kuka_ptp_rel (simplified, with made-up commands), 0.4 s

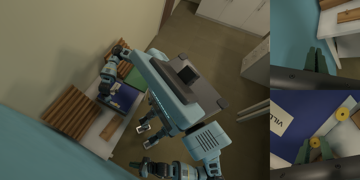R joints 53 66 -64 121 64 -82 -127, 342 -325 83, 0 0 -100, 3 100 0, 24. L joints -9 39 -13 131 30 -31 139, 371 194 118, 75 -51 -43, -66 -48 -57, 4. Torso joints 498. Base. Camera 400 170 1126, -26 -41 -87, -90 44 6

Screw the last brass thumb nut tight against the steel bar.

R: PTP_REL {A1 -2.97, A2 -0.65, A3 3.46, A4 -0.16, A5 -0.55, A6 -1.09, A7 46.64}
R: GRIP(16.0)
L: PTP_REL {A1 -0.01, A2 -0.01, A3 -0.07, A4 -0.12, A5 0.02, A6 0.05, A7 -0.02}
L: GRIP(6.8)
